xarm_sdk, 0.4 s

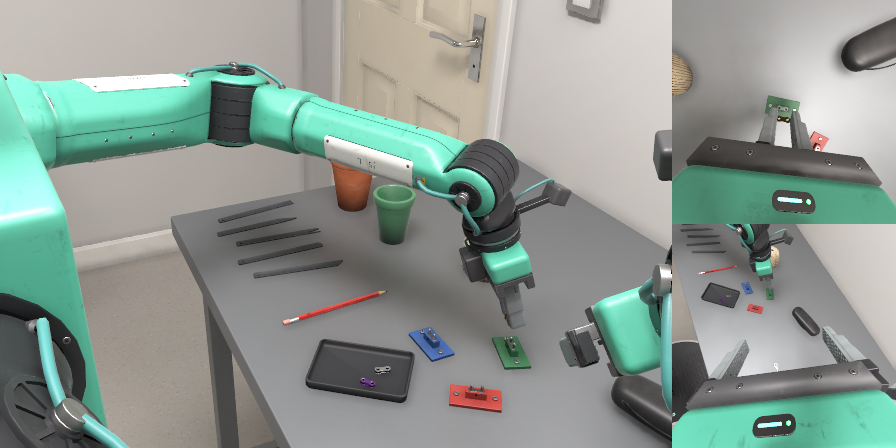R 531 -250 299, 50 57 -66, 87 -37 34, 110. L 687 38 72, 29 -11 -95, -38 -93 0, 20. Camera 115 -510 623, 43 76 -49, 88 -48 1
right.set_servo_cartesian([530.7, -249.7, 299.0, 152.9, -42.3, 86.0])
right.set_gripper_position(850)
left.set_servo_cartesian([686.7, 38.3, 71.8, -179.8, -18.3, -22.1])
left.set_gripper_position(152)

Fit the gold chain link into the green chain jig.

right.set_servo_cartesian([530.3, -249.3, 299.3, 152.7, -42.3, 86.1])
left.set_servo_cartesian([696.9, 34.9, 46.2, -179.9, -18.8, -24.4])
left.set_gripper_position(0)
